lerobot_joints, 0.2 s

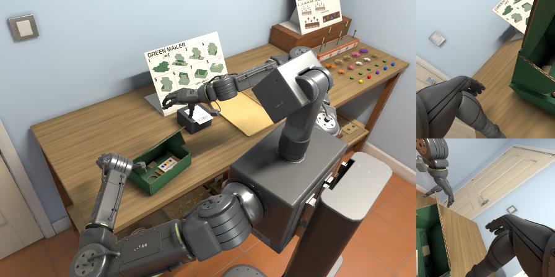R joints 106 54 -106 127 39 -43 58, 525 -87 1056, 43 11 -90, 69 60 40, 81, tips 12 -11 103, 18 88 105, 3 90 105, -11 90 102, -24 88 86. L joints 49 51 -57 111 35 -58 41, 568 181 913, 20 -3 -98, -94 28 -21, 81, tips 13 11 103, 17 -89 104, 3 -89 105, -10 -90 103, -23 -85 87. Torso joints 709. Base. Camera -147 551 1770, 47 -57 -67, -74 -67 5
{"right_j1.pos": 105.6, "right_j2.pos": 53.5, "right_j3.pos": -105.8, "right_j4.pos": 126.7, "right_j5.pos": 38.9, "right_j6.pos": -43.2, "right_j7.pos": 58.2, "right_grip.pos": 100, "right_thumb_x.pos": 12.3, "right_thumb_y.pos": -10.7, "right_thumb_z.pos": 102.9, "right_index_x.pos": 18.1, "right_index_y.pos": 87.8, "right_index_z.pos": 104.7, "right_middle_x.pos": 3.5, "right_middle_y.pos": 89.9, "right_middle_z.pos": 104.9, "right_ring_x.pos": -10.5, "right_ring_y.pos": 90.1, "right_ring_z.pos": 101.9, "right_little_x.pos": -23.7, "right_little_y.pos": 88.0, "right_little_z.pos": 85.7, "left_j1.pos": 49.0, "left_j2.pos": 51.4, "left_j3.pos": -57.4, "left_j4.pos": 111.0, "left_j5.pos": 35.5, "left_j6.pos": -58.2, "left_j7.pos": 41.2, "left_grip.pos": 100, "left_thumb_x.pos": 12.5, "left_thumb_y.pos": 10.9, "left_thumb_z.pos": 103.1, "left_index_x.pos": 17.4, "left_index_y.pos": -88.9, "left_index_z.pos": 104.0, "left_middle_x.pos": 3.1, "left_middle_y.pos": -89.3, "left_middle_z.pos": 105.2, "left_ring_x.pos": -10.2, "left_ring_y.pos": -90.3, "left_ring_z.pos": 102.6, "left_little_x.pos": -23.2, "left_little_y.pos": -85.1, "left_little_z.pos": 87.3, "t1.pos": 708.9, "forward.pos": 0.0, "left.pos": 0.0, "turn_left.pos": 0.0}

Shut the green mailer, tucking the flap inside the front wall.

{"right_j1.pos": 105.1, "right_j2.pos": 42.7, "right_j3.pos": -103.1, "right_j4.pos": 122.8, "right_j5.pos": 41.0, "right_j6.pos": -49.0, "right_j7.pos": 61.9, "right_grip.pos": 100, "right_thumb_x.pos": 12.3, "right_thumb_y.pos": -10.5, "right_thumb_z.pos": 103.3, "right_index_x.pos": 18.1, "right_index_y.pos": 89.4, "right_index_z.pos": 104.1, "right_middle_x.pos": 3.6, "right_middle_y.pos": 89.1, "right_middle_z.pos": 105.6, "right_ring_x.pos": -10.4, "right_ring_y.pos": 90.1, "right_ring_z.pos": 101.9, "right_little_x.pos": -23.6, "right_little_y.pos": 87.6, "right_little_z.pos": 85.8, "left_j1.pos": 56.0, "left_j2.pos": 48.8, "left_j3.pos": -60.0, "left_j4.pos": 101.8, "left_j5.pos": 53.1, "left_j6.pos": -58.3, "left_j7.pos": 23.2, "left_grip.pos": 100, "left_thumb_x.pos": 12.6, "left_thumb_y.pos": 10.4, "left_thumb_z.pos": 103.8, "left_index_x.pos": 17.4, "left_index_y.pos": -88.7, "left_index_z.pos": 104.4, "left_middle_x.pos": 3.1, "left_middle_y.pos": -89.5, "left_middle_z.pos": 105.2, "left_ring_x.pos": -10.2, "left_ring_y.pos": -90.3, "left_ring_z.pos": 102.6, "left_little_x.pos": -23.7, "left_little_y.pos": -87.0, "left_little_z.pos": 86.3, "t1.pos": 708.9, "forward.pos": 0.0, "left.pos": -0.1, "turn_left.pos": 0.0}
